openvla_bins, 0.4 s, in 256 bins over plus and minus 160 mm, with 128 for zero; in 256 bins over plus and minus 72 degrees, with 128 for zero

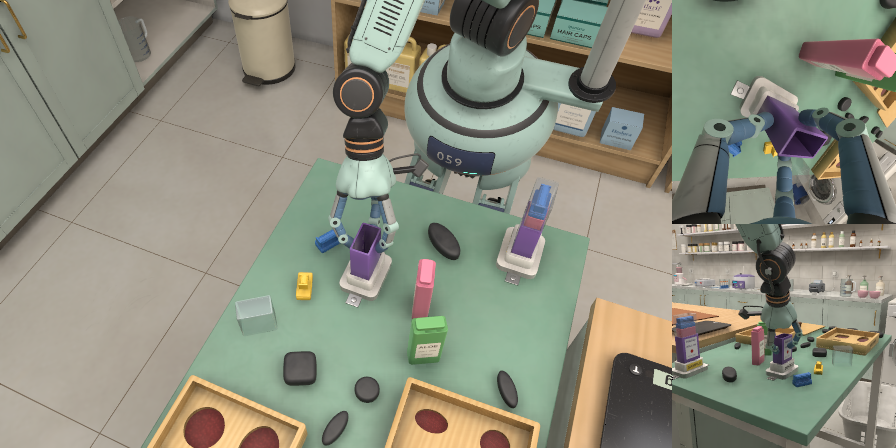R 54 24 936, 7 89 46, -36 45 -82, 35, tips 0 -22 145, 24 14 146, -23 14 146. Camera 1678, -4 -60 -80

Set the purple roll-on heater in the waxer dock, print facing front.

128 122 120 128 128 128 128 128 109 129 144 137 129 112 137 129
